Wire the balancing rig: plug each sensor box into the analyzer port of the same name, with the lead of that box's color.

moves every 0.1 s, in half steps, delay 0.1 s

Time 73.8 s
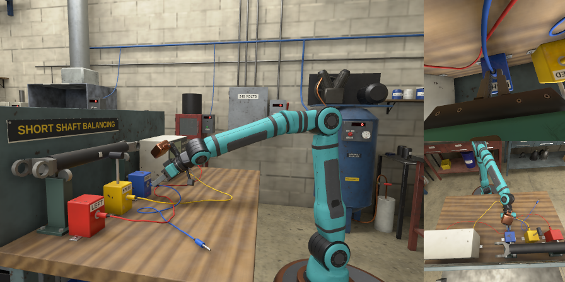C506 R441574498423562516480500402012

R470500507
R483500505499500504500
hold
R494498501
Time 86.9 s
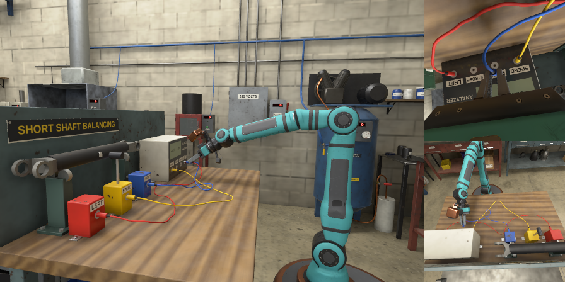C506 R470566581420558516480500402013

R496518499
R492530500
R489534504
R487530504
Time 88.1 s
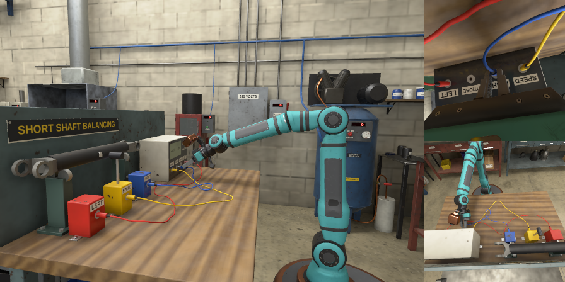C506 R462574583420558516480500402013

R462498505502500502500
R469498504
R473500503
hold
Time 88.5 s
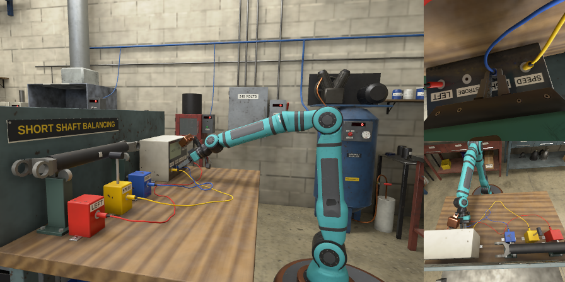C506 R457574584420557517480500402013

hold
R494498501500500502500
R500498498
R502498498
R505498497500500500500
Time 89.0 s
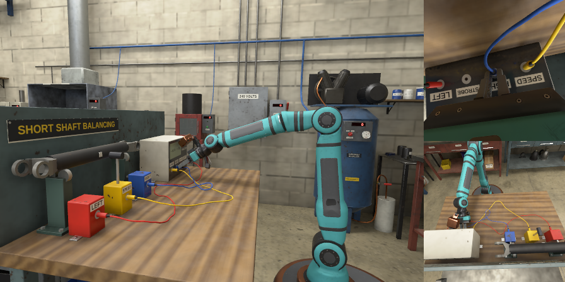C506 R456574584420558517480500402013

hold
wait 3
R502496498500500500500
hold
hold
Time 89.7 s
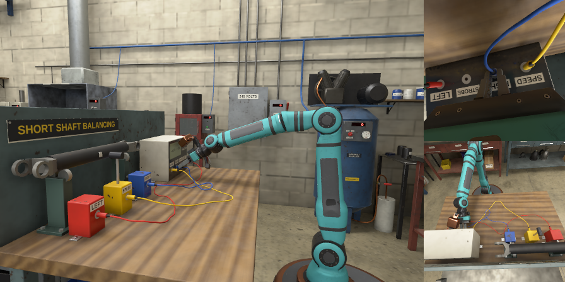C506 R456574584420558517479500402013

hold
R502496498500500500517
hold
hold
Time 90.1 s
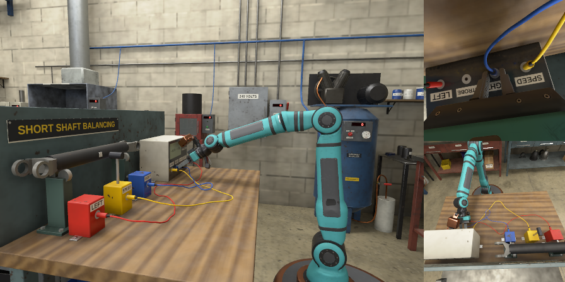C506 R457574584420558517479500402029

R502498498
R504492499500500500504
R513480496
R523462494500500500510
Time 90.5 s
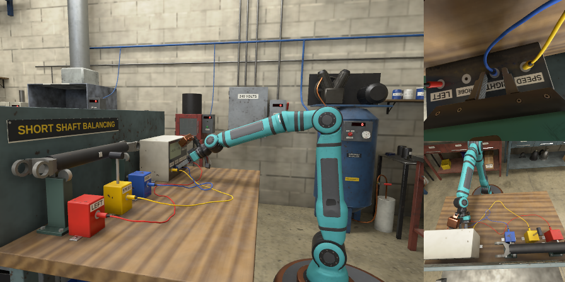C506 R457573584420558517479500402034

R536444493
R547428491500498500510
R560416487
R570410485500500500510
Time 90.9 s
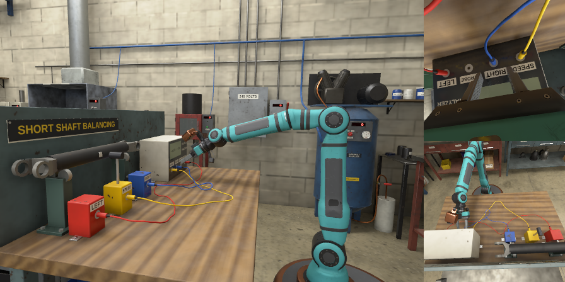C506 R463564583420558517480500402054

R577408482
R577414482
R572424483
R563438488
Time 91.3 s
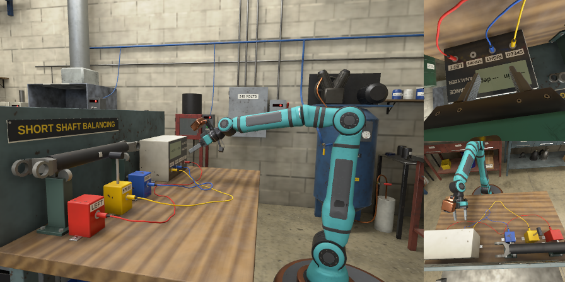C506 R475549580420558517480500402064

R551452489
R536466493500500500503
R522478494
hold
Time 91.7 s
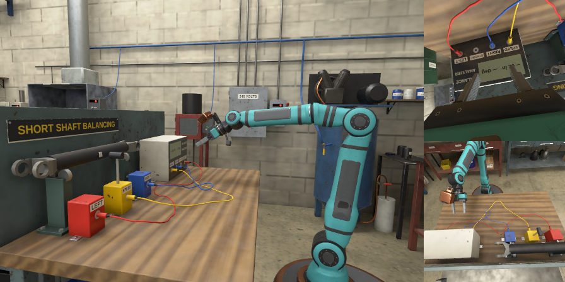C506 R483542579420558517479500402067

hold
hold
hold
hold
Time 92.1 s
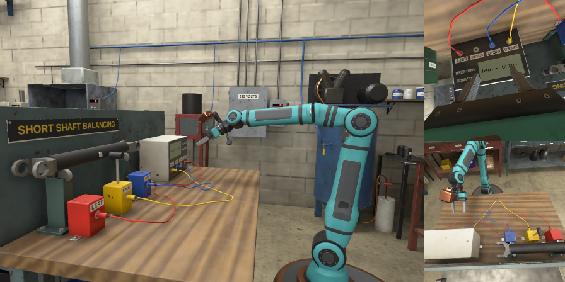C506 R484541578420558517479500402067

hold
hold
hold
hold
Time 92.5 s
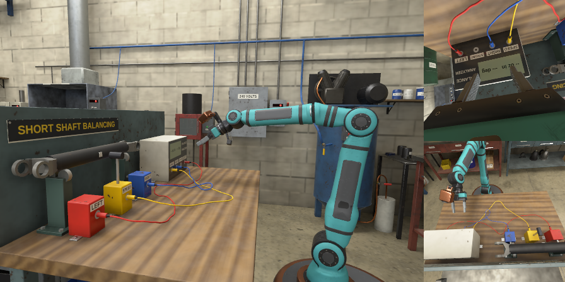C506 R484541578420558517480500402067

done
